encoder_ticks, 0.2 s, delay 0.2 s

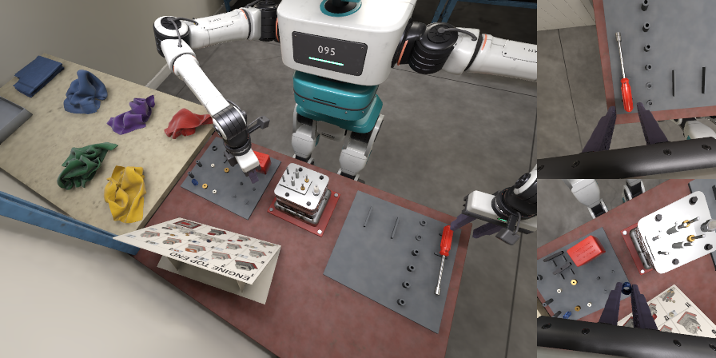R joints 111 26 -111 95 -72 77 98, 467 -106 188, 0 -1 -100, 55 83 -1, 19. L joints 76 94 -84 107 89 -83 -165, 342 507 122, 0 0 -100, 5 -100 0, 44. Torso joints 379. Base. Camera 724 209 866, -35 -34 -88, -47 87 -15
3307,2342,781,3132,1225,2927,3159,19,2918,3122,1098,3263,3060,1105,176,44,379,0,0,2048

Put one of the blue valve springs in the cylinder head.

3341,2220,877,3099,1285,2997,3028,0,2918,3123,1097,3263,3061,1106,175,44,379,0,0,2048
